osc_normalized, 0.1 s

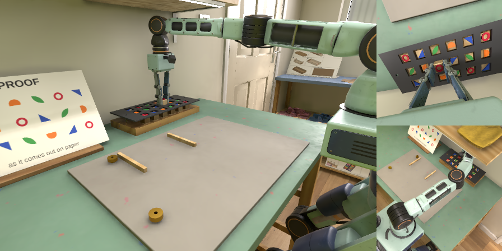R 709 84 79, 1 0 -100, -6 100 0, 25. Base. Camera 27 672 301, 63 -69 -36, -74 -67 0

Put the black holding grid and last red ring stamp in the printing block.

[0.001, -0.001, -0.016, 0.000, 0.000, 0.000, 0.80, 0.000, 0.000, 0.000]
